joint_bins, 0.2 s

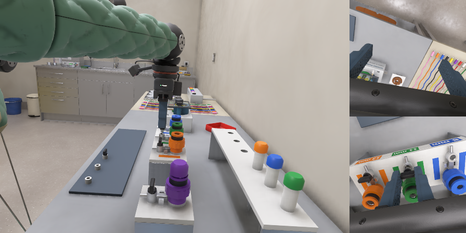R joints 100 49 -95 107 -83 91 -115, 754 -225 165, 0 0 -100, 13 99 0, 23. L joints -8 118 27 121 -58 89 -140, 557 417 366, 0 0 -100, 0 100 0, 110. Torso joints 571. Base. Camera 701 -783 335, 15 95 -26, 99 -13 7

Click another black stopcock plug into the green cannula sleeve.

127 128 128 128 127 127 129 0 128 128 128 128 128 128 128 255 128 128 128 128
